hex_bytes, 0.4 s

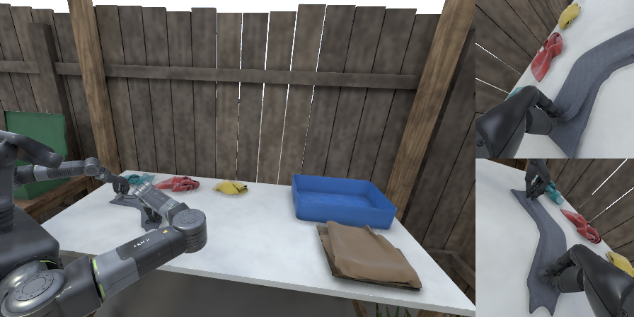R -369 618 838, -1 100 2, -15 -2 99, 0, tips 15 40 125, 21 52 126, 4 51 125, -12 47 121, -28 49 109. L -593 619 1026, 1 100 1, -72 2 -70, 0, tips 15 -38 125, 21 -52 126, 4 -52 126, -12 -47 122, -28 -49 109. Base. Camera 641, 1 35 94, 100 -4 0

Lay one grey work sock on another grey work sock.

82F7E2800800800800FFF80080080080080080080080080080080080080080080080A838806800800800FFF800800800800800800800800800800800800800800800800800800
